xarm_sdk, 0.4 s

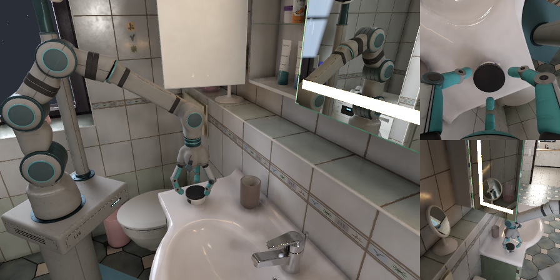R 428 268 920, 0 0 -100, -98 22 0, 90, tips 0 -55 179, 48 28 178, -47 28 179. Camera 816 -493 1500, -36 84 -41, 92 38 -2
arm.set_servo_cartesian([428.0, 267.8, 920.3, -179.9, 0.0, -102.8])
arm.set_gripper_position(415)
arm.move_thumb(0.0, -55.0, 178.7)
arm.move_index(47.7, 27.5, 178.5)
arm.move_middle(-47.0, 27.6, 178.7)

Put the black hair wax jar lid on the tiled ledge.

arm.set_servo_cartesian([428.5, 267.7, 956.4, -183.4, 3.9, -128.2])
arm.set_gripper_position(514)
arm.move_thumb(0.0, -66.0, 178.7)
arm.move_index(56.7, 32.5, 178.5)
arm.move_middle(-57.0, 32.6, 178.7)
